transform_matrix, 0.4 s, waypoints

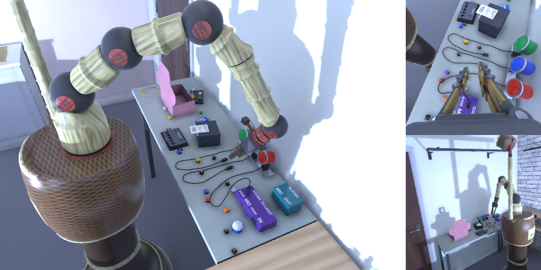R 552 -178 168, -10 54 -83, 98 19 0, 26. Base. Camera -27 -862 992, 40 66 -63, 86 -52 1
matrix: -0.158 0.982 -0.104 0.552 0.817 0.189 0.544 -0.178 0.554 0.001 -0.833 0.168; gripper: 0.026
base: 0.000 0.000 0.000

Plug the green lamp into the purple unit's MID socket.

matrix: -0.511 0.836 -0.198 0.565 0.781 0.548 0.298 -0.132 0.358 -0.002 -0.934 0.168
